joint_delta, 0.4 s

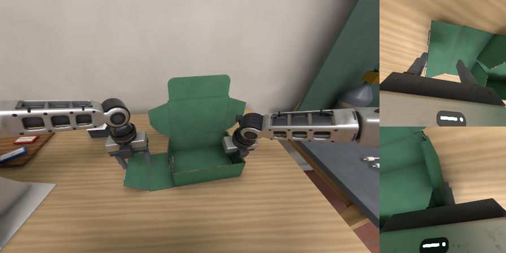R joints 89 43 -111 100 67 -57 59, 503 -184 21, 32 4 -94, 13 -99 0, 9. L joints 93 41 -108 100 91 -72 66, 446 169 58, 0 -4 -100, 14 -99 4, 72. Torso joints 365. Base. Camera 123 -2 470, 78 -3 -62, -4 -100 0

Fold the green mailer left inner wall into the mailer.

R483496493490479522507491 L520502500487520485478450 B500500500
